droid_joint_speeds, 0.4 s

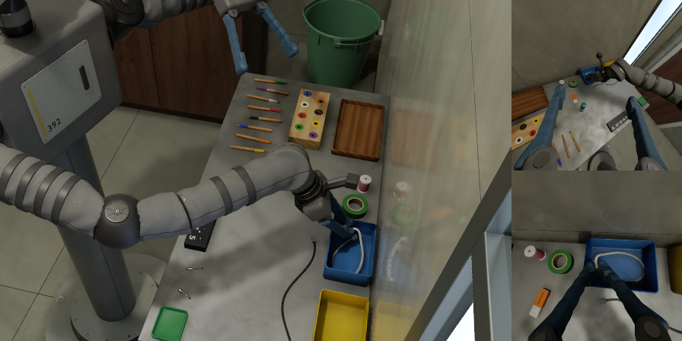R joints 78 -5 -82 57 -144 72 15, 703 174 933, 49 30 -82, 52 -85 0, 7. L joints 48 74 -4 142 -123 99 14, 434 267 1227, 73 -35 -59, -34 -93 13, 124. Camera 870 -531 1916, -33 57 -75, 86 52 2

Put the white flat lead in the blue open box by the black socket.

[-0.05, -0.07, 0.02, -0.23, 0.05, -0.13, -0.11, 1.00, 0.00, 0.00, 0.00, 0.00, 0.00, 0.00, 0.00, 0.00]
